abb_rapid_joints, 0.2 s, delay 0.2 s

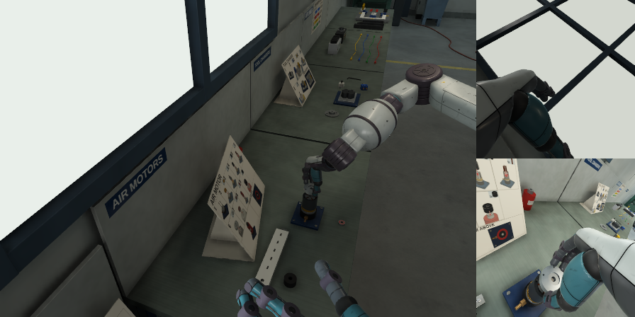R joints 109 52 -109 115 54 -95 128, 657 -292 162, 3 2 -100, 49 -87 0, 51, tips 21 20 153, 34 92 155, 9 91 154. L joints 30 25 37 134 49 -49 70, 570 455 601, 79 -59 17, -50 -77 -39, 119, tips 21 14 152, 30 -130 154, 6 -130 154. Torso joints 533. Base. Camera 525 738 1003, 32 -75 -58, -93 -37 -2
T_ROB_R: MoveAbsJ [108.7,52.1,-109.3,115.4,54.1,-95.2,128.1], vmax, fine, tool0;
T_ROB_R: g_MoveTo 51.0;
T_ROB_R: Set_thumb [21.4,20.2,153.1];
T_ROB_R: Set_index [34.1,91.8,154.7];
T_ROB_R: Set_middle [9.1,91.3,154.1];
T_ROB_L: MoveAbsJ [30.2,25.5,36.8,134.1,48.6,-48.6,70.1], vmax, fine, tool0;
T_ROB_L: g_MoveTo 119.0;
T_ROB_L: Set_thumb [21.4,13.5,151.9];
T_ROB_L: Set_index [29.9,-129.6,153.6];
T_ROB_L: Set_middle [5.8,-130.1,154.5];
Set_torso [532.9];
Set_base [0.0,0.0,0.0];

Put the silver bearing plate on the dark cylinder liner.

T_ROB_R: MoveAbsJ [107.9,51.9,-109.5,115.0,53.5,-94.8,128.3], vmax, fine, tool0;
T_ROB_R: g_MoveTo 36.0;
T_ROB_R: Set_thumb [22.2,29.7,152.1];
T_ROB_R: Set_index [33.5,87.2,154.1];
T_ROB_R: Set_middle [9.0,87.8,153.5];
Set_base [-0.1,-0.2,0.0];
